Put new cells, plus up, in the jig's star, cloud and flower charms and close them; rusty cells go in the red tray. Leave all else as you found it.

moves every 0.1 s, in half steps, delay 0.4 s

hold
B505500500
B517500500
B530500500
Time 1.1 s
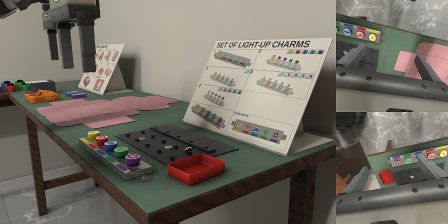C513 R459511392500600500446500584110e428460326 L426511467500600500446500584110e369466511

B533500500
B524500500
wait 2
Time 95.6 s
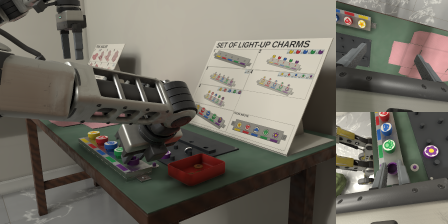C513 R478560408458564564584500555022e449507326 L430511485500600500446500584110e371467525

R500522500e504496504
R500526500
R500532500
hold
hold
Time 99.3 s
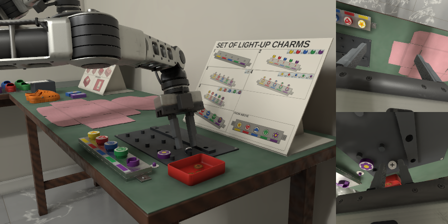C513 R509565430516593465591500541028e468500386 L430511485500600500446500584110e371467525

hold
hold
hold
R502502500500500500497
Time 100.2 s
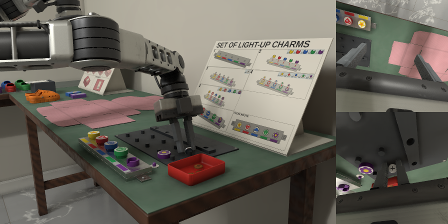C513 R509566430516592465591500541019e468500387 L429511485500600500446500584110e371467525

R500472500
R496462498506500504500
R479456485525496517500
R455456468547492530500
R434468454563492538500
R420480445569490540500
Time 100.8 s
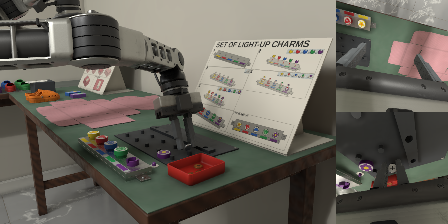C513 R509562430515592465591500541019e468498385 L430511485500600500446500584110e371467525

R414490441571490541500
R414492441571490539500
R424496445567492532500
R438504454555496526500
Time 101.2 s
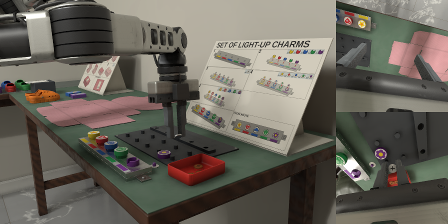C513 R498554423495600500589504546019e465499355 L430511485500600500446500584110e371467525

R461518473533498517500
R482528487514498508500
R494528496
R498520498
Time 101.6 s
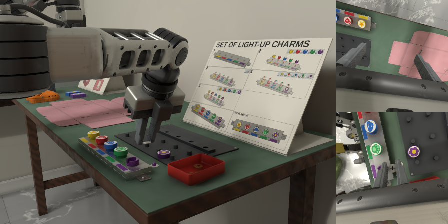C513 R481553411470584546584501554019e451504328 L430511484500600500446500584110e371467525

R500514500500500500500
R500512500
R500508500
R500504500500500500510
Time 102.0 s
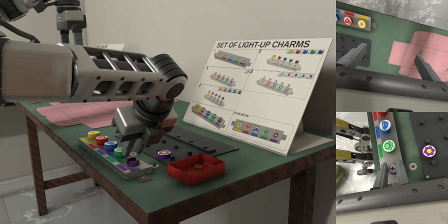C513 R478558408465577554584500555019e449505326 L430511485500600500446500584110e371467525

hold
hold
hold
hold
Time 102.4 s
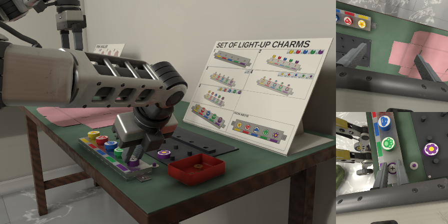C513 R478560408465577554584500555019e449505326 L430511485500600500446500584110e371467525

hold
R502480502
R508464506
R531474521
R553498534
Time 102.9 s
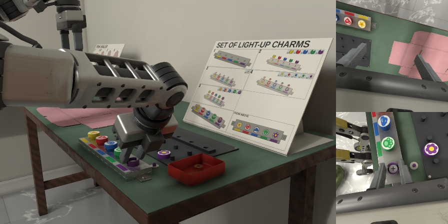C513 R478560408465577554584500555029e449505327 L430511485500600500446500584110e371467525

R549512532e538502547
R533512523e523502533
R518506511e511502516
hold
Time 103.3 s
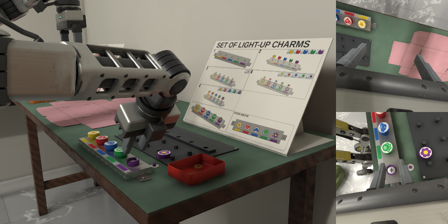C513 R482555411465577554584500555029e453506332 L429511484500600500446500584110e371467525

hold
hold
R500514500500500500487
R500528502
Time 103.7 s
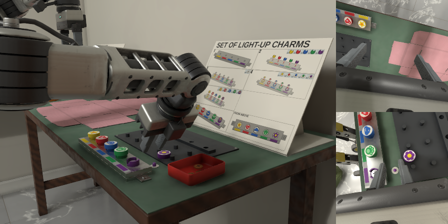C513 R488558415465577554584500555029e456506336 L430511485500600500446500584110e371467525

R500534502
R500530500
R500522498
R500512500
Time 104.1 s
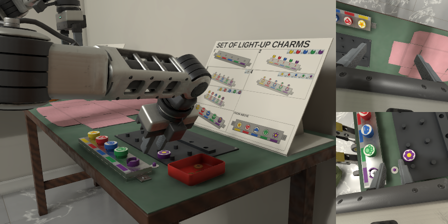C513 R488559415465577554584500555016e456507337 L429511485500600500446500584110e371467525

R500506500
hold
hold
R500500500500500500491
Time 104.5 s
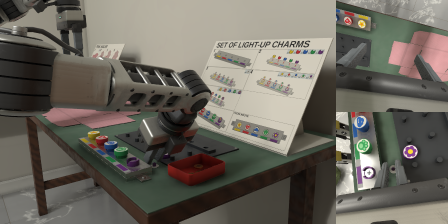C513 R488565415465577554584500555016e457508337 L430511485500600500446500584110e371467525

hold
hold
hold
hold
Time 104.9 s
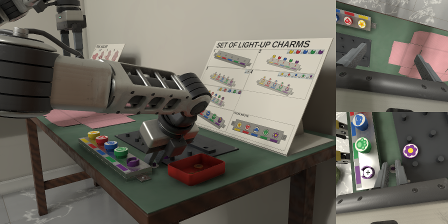C513 R488565415465577554584500555016e457508337 L430511485500600500446500584110e371467525

R500500500500500500497
hold
hold
R500492500
R500482500
